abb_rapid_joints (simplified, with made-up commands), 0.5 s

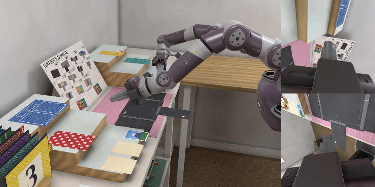R joints 9 73 -5 45 -131 -85 153, 611 -112 132, -5 77 -64, 5 -64 -77, 0. L joints 14 40 15 80 -35 -22 117, 711 302 196, 90 0 -44, 44 0 90, 0. Torso joints 707. Base. Camera 360 1340 713, 21 -89 -41, -97 -24 2
T_ROB_R: MoveAbsJ [9.5,73.3,-5.0,45.5,-131.3,-84.6,153.4], v10, fine, tool0;
T_ROB_R: g_MoveTo 0.0;
T_ROB_L: MoveAbsJ [14.0,40.1,15.5,79.6,-35.3,-22.0,116.8], v10, fine, tool0;
T_ROB_L: g_MoveTo 0.0;
Set_torso [706.6];
Set_base [0.0,0.0,0.0];

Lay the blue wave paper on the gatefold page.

T_ROB_R: MoveAbsJ [9.5,71.7,-4.4,47.5,-131.2,-83.9,152.5], v300, fine, tool0;
T_ROB_L: MoveAbsJ [14.1,39.0,15.9,80.6,-34.9,-22.5,116.3], v300, fine, tool0;
Set_base [97.2,-1.5,0.2];
